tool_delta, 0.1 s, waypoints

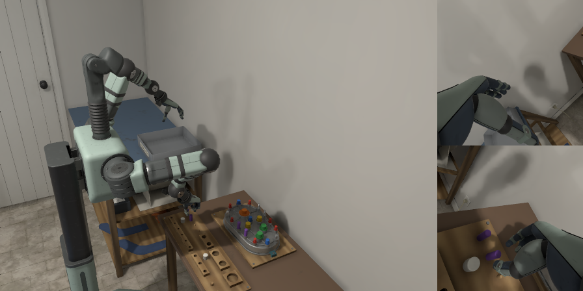R -95 1057 1331, -1 100 0, 68 1 74, 19, tips 12 18 104, 12 61 105, 5 37 62, -9 34 55. L -211 762 1705, 0 100 0, -89 0 -46, 81, tips 13 10 103, 18 -89 104, 3 -89 105, -11 -90 102. Base. Camera 1108, 1 47 88, 100 -3 0

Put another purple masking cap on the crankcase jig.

R500500508500500500497t500504500i500496500m500500499r500500500 L500500500500500500500 B500500500
